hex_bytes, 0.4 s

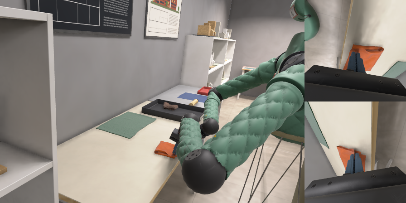R 212 595 1206, -68 70 20, 67 71 -21, 2. L 172 583 1107, -20 94 29, -89 -30 33, 2. Base. Camera 618, 2 28 96, 100 -8 0

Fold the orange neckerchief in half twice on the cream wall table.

83569A79D65D7D1875FFF7AB9217108A980680EFFF800800800
